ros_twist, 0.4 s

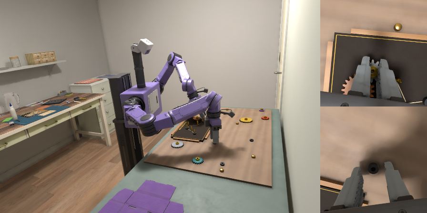R 566 -324 838, 0 0 -100, 34 -94 0, 38. L 480 -71 873, 42 -11 -90, -25 -97 0, 16. Base. Camera 650 -1317 1356, -32 89 -31, 95 31 -11

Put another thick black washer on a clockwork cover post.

right_twist: {linear: {x: 0.001, y: 0.001, z: -0.020}, angular: {x: 0.00, y: 0.00, z: 0.00}}
right_gripper: {position: 0.038}
left_twist: {linear: {x: 0.001, y: -0.001, z: -0.020}, angular: {x: 0.00, y: 0.00, z: 0.00}}
left_gripper: {position: 0.000}
cmd_vel: {linear: {x: 0.000, y: 0.000}, angular: {z: 0.000}}
